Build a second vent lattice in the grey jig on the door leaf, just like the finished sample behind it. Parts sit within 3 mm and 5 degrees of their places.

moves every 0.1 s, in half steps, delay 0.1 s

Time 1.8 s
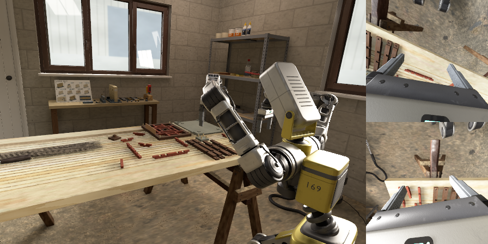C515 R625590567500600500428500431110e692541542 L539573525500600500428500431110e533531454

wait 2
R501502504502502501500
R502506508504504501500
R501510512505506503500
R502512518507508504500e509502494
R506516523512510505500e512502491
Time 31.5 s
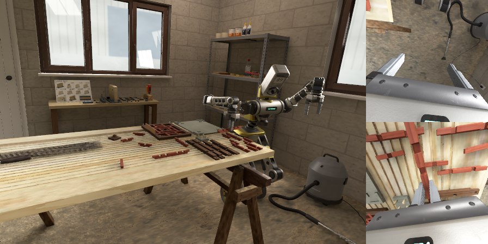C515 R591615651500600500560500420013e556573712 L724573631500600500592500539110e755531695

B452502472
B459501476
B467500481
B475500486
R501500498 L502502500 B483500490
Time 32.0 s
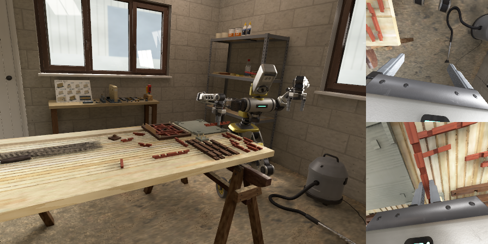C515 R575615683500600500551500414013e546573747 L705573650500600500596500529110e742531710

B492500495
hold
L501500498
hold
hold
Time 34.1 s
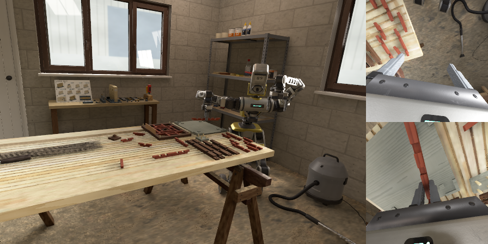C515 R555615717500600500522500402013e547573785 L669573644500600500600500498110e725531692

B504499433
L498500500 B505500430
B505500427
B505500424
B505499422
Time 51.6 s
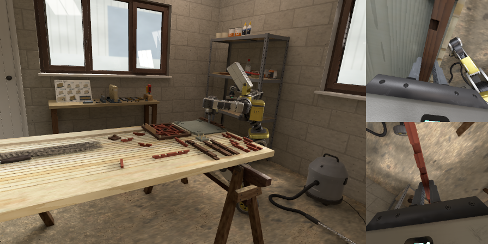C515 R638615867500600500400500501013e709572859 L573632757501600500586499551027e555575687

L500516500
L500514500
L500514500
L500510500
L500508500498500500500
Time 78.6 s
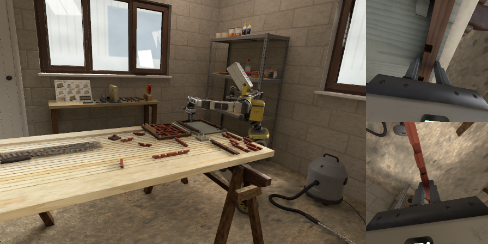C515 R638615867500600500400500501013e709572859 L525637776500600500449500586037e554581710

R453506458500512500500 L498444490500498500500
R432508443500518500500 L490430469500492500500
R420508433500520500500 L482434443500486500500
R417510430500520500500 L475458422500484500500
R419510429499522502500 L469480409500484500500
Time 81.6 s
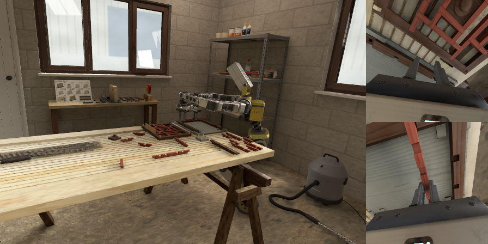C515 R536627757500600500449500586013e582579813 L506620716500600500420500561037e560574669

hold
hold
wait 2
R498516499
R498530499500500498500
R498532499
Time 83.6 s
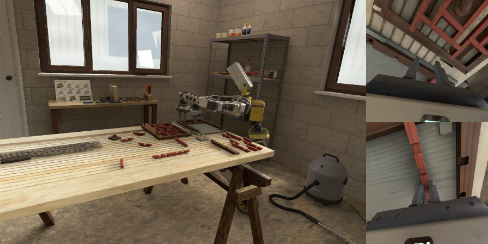C515 R536636758501600500449501586013e582584813 L506620716500600500420500561037e560574669

R500502500
R500506500
hold
R500504500
hold
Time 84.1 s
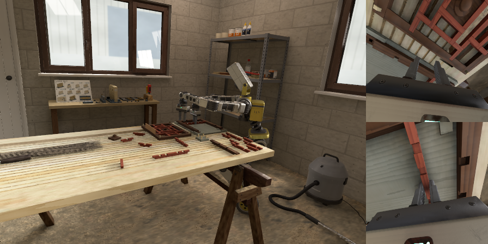C515 R536637758501600500449501586013e582585813 L506620716500600500420500561037e560574669

hold
R500502500499500502517
hold
hold
hold
R500490498500500500500
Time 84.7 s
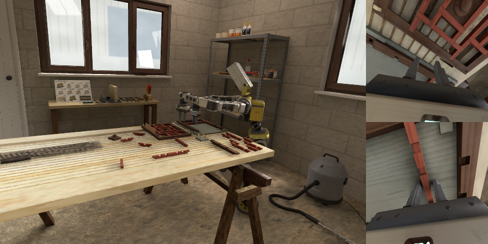C515 R536637758500600500449500586030e582585813 L506620716500600500420500561037e560574669

R500470500
R501446504500494500500 L513496501
R503426514500484500500 L533488502
R510426531500474500500 L561484504
R518438549500468500500 L584484506e522490457
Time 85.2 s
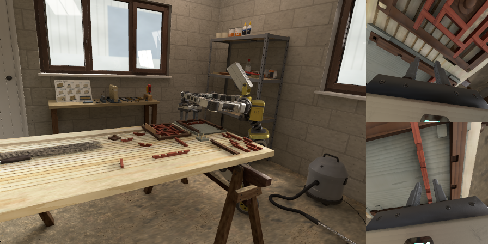C515 R536624760500600500442500582030e582579814 L511618716499600500420499561037e561574667

R522458565500468500500 L597488507500498498500e528488454
R525478574500468500500 L600492506
R523492567500472500500 L586498506500500498500
R515498546500482498500 L561500504
R508500523501490498500 L535500502
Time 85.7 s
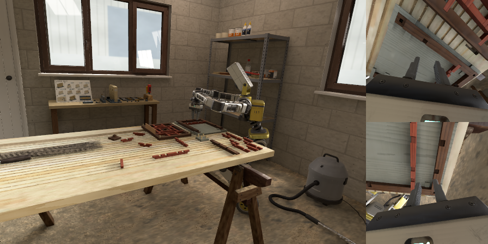C515 R542616777499600499422500562030e586575831 L534616718499600500420500560037e568572655

R504502509
hold
hold
hold
B499500497
B498500488
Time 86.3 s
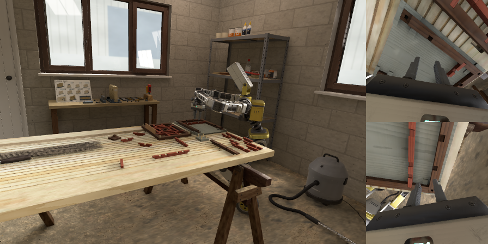C515 R543616779500600500420500560030e587575834 L537616718500600500420500560037e569573654

B496500475
L500500502 B494500462
R500500502 B492500450
L500500502 B490501441
R500500502 B488501433
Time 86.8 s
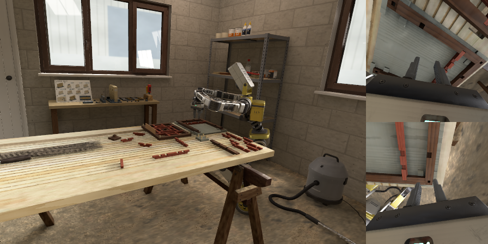C515 R549616790501600500427500569030e599575840 L537616730500600500427500568037e561573663

L500500502 B487501428
L500500502 B487501425
B488501425
B488501427
B489501432
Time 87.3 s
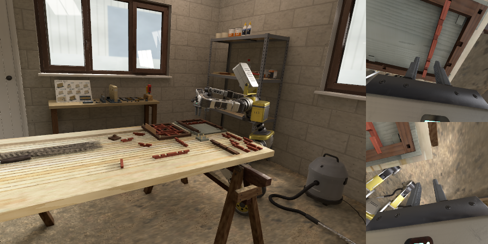C515 R570616814500600500448500586030e631575849 L542616760500600500448500585037e548573689

B490500439
B491500447
B493500458
L500500498 B495500470
R498500499 B497500484
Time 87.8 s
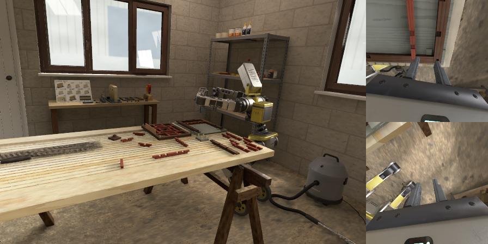C515 R591616829500600500468500595030e658575850 L552616782500600500468500595037e542573712

L499500496 B501500494
B509500494
R498500500 L498500500 B520500488
B531500480
L499502504 B541499473
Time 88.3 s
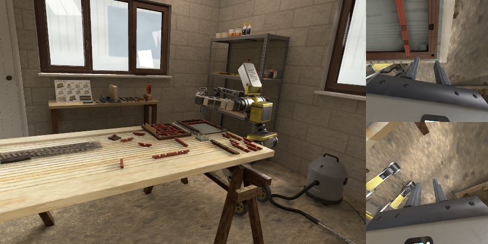C515 R593616834500600500472500596030e661575852 L552616789500600500472500596037e539573719

R500502502 B550498467
B557498463
B562498460
R500500500 B565498457
B566497456
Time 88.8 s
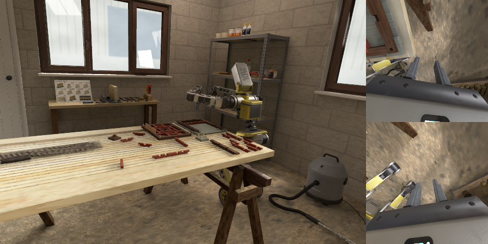C515 R589616866500600500485500599030e659575875 L542616826500600500485500599037e521573758

B566497456
B564497458
B560498461
B553498465
B546499469
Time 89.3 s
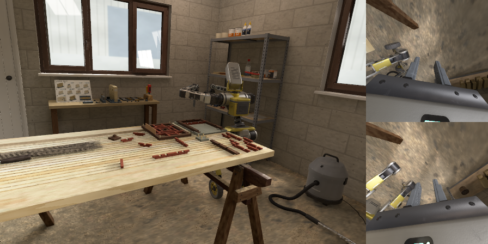C515 R589616905500600500501500600030e660575903 L537616874500600500501500600037e505573810

B537499475
B528500482
L499498496 B517500489
hold
R500498498
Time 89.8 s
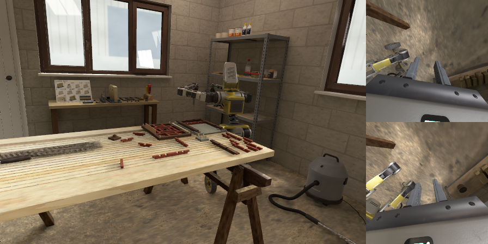C515 R592616926500600499509501600030e662575918 L538616899500600499509501600037e500573838

hold
hold
hold
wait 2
B503500503
B507500507
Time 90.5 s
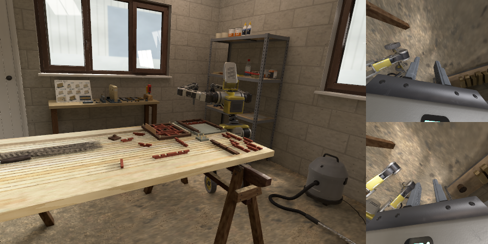C515 R592616926500600500509500600030e662575918 L538616899500600500509500600037e500573838

B512500512
B517500517
B522500522
B527501526
B532501530
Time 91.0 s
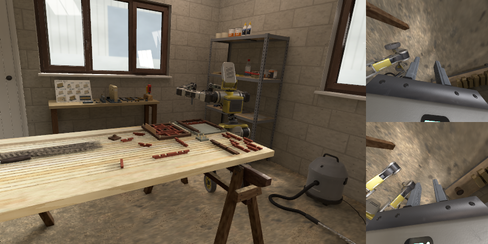C515 R585616931500600500504500600030e655575926 L531616901500600500504500600037e497573838

R498500500 B536501535
B540501539
L498500499 B544502543
B548502547
B551503551
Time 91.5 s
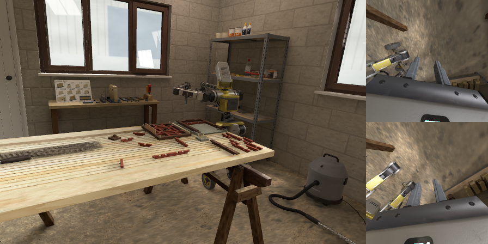C515 R562616943500600500491500600030e632575948 L513616906500600500490500600037e488573839

B555503554
B558503557
B561503560
R500500498 B564504563
B567504565
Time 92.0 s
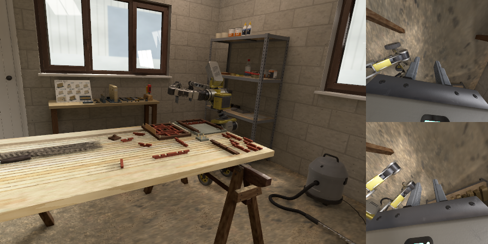C515 R525616955500600500470500595030e593575974 L485616908500600500470500595037e474573838

B569504567
B570505569
B571505571
B573505572
B574505573
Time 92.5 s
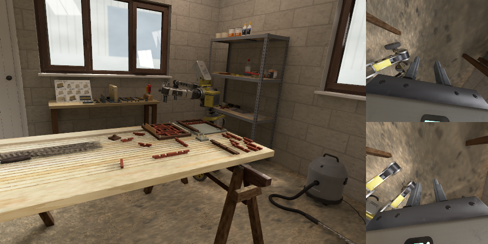C515 R477616958501600500447500585030e538575994 L451616903500600500447500585037e458573832

B575505573
B575505574
B575505574
B574505573
B573505572
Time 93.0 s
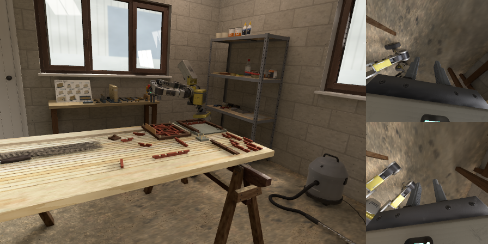C515 R422616947501600500424500565030e462575999 L413616886500600500424500564037e440573820

L502500500 B573505572
B572505571
B570504569
B567504566
R500500500 B565504564
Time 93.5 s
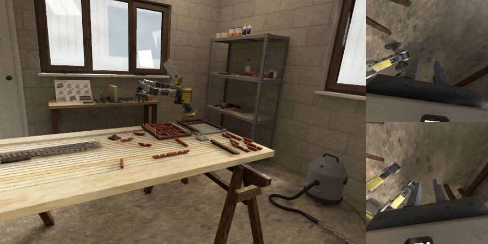C515 R382616926501600500410500544030e414575988 L388616865500600500410500544037e431573808

B563504562
B561503560
B557502556
L500500500 B554502553
B550502550
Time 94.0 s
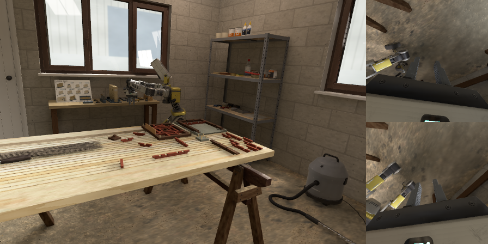C515 R349616898501600500403500523030e367575966 L369616840500600500403500522037e424573795

B547502546
L500500500 B543502542
B539502538
B534501534
B529501529
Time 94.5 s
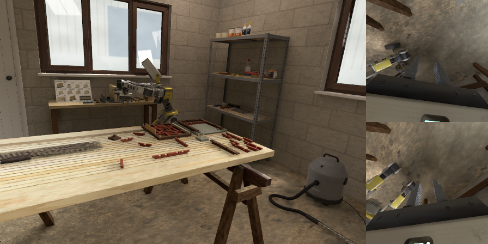C515 R330616872500600501400500506030e336575943 L359616819500600500400500506037e421573784

R500500502 B525500524
B521500520
B516500516
L499500502 B511500511
B506500506
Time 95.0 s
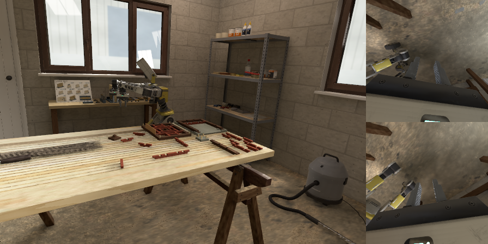C515 R322616859500600501400500497030e321575929 L356616808500600500400500497037e421573778

hold
hold
hold
R498500500
hold
hold
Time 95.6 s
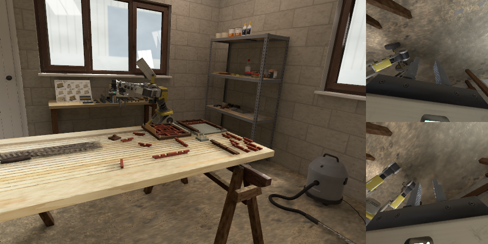C515 R321616857500600500400500496030e320575928 L355616807500600500400500496037e420573778

hold
B501500501
B505500504
B510500510
B516500516
B522500522
B528501527
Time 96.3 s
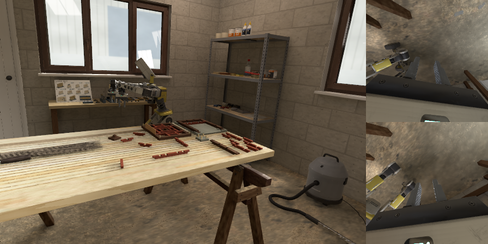C515 R319616852500600500400500493030e316575923 L355616803500600500400500493037e420573776

B534501532
R501500498 B539501537
B543502542
L502500500 B548502547
B552503551
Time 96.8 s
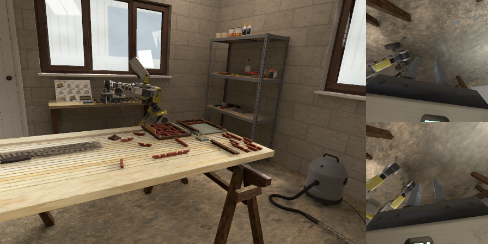C515 R310616830500600500402500481030e298575900 L351616786500600500402500480037e420573767

B556503555
B560503558
B563503562
R500502498 L500502498 B566504564
B568505567
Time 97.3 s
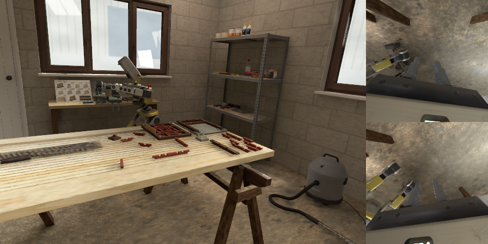C515 R301616792500600500408500460030e275575857 L352616757500600500408500460037e423573753

B570505569
B572504570
B573504571
R500500500 L500500500 B574505572
B574505572
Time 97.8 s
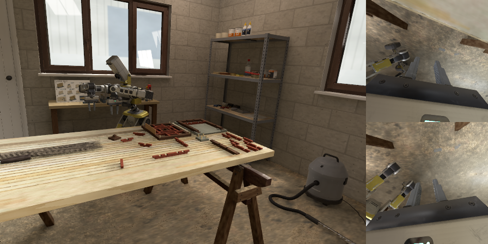C515 R303616743500600501422500438030e261575799 L360616722500600500422500438037e430573737

B574505572
B573505571
B572505570
B570504569
B568504567
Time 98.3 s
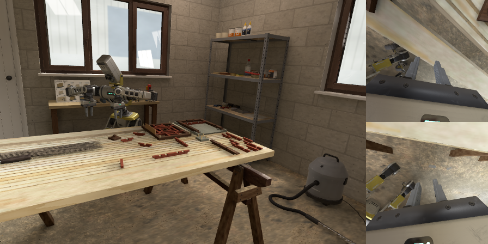C515 R318616694500600501441500419030e262575737 L378616690500600500441500419037e441573723

B565504564
B562504560
B559503557
B555503554
B551502550
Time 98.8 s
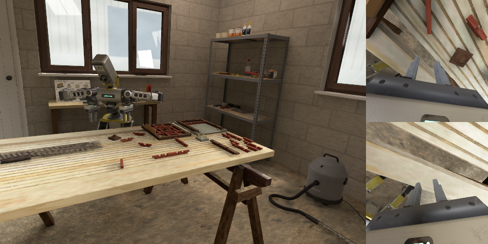C515 R341616656500600501462500408030e276575685 L401616667500600500462500407037e454573714

B547502546
R498500500 B542501541
B537501536
B532501531
B527501526
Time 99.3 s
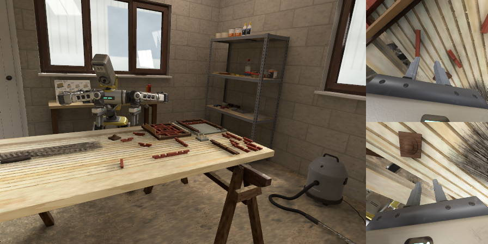C515 R362616633500600500478500402030e293575651 L419616654500600500478500402037e464573709

B521500521
L498498500 B515500515
R498498500 L498498499 B509500509
hold
hold
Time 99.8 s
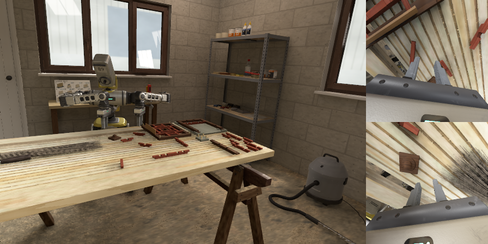C515 R372616625499600500485500401030e303575637 L428616649500600500485500401037e469573707

hold
hold
hold
B502500505
B506500516
B510500527
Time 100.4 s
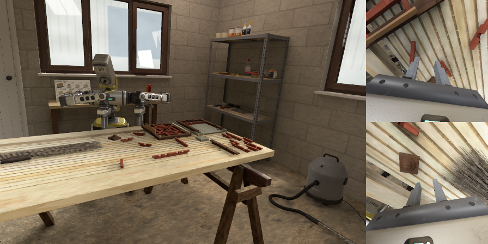C515 R372616625500600500485500401030e303575637 L428616649500600500485500401037e469573707

B510500527
B506500515
hold
hold
hold
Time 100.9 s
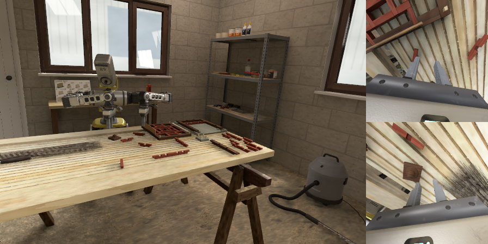C515 R381616623499600500492500400030e311575631 L435616651500600500492500400037e472573712

hold
L506504476500502500493
L514510449500504500500
L522516422500506500500
L526518405500506500500
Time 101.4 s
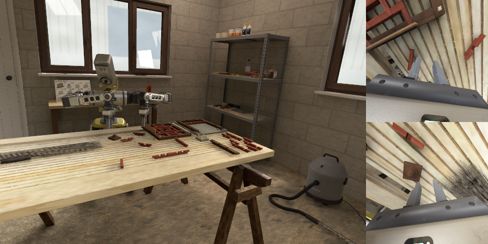C515 R380616623500600500492500400030e310575631 L436617646500600500491500400030e470573709

L528520396500508500500
L529524394498508500500
L530526398498508499500
L527528403498508499500
L520526423498506499500
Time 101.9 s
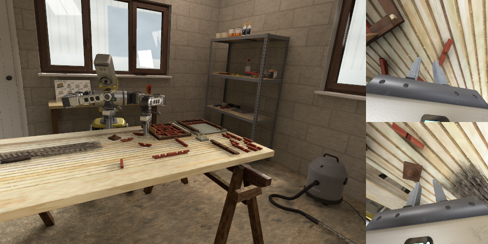C515 R380616623500600500492500400030e310575631 L444623619499600501484501401030e458575689

L514520447
L509510471498502499500
L503504489
hold
hold
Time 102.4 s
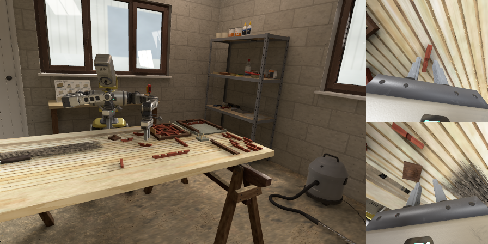C515 R380616623500600500492500400030e310575631 L447627607500600500480500402030e448577679

hold
L490520500
L482542500
L485550499
L494544499
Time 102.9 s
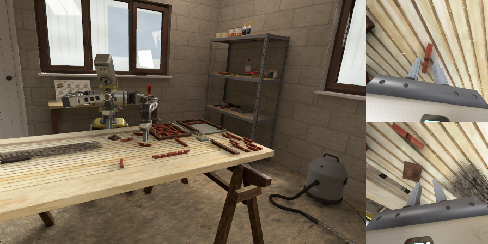C515 R380616623500600500492500400030e310575631 L445633607500600500481500402030e448580679

L498534500
L500524500
L502512500
hold
hold
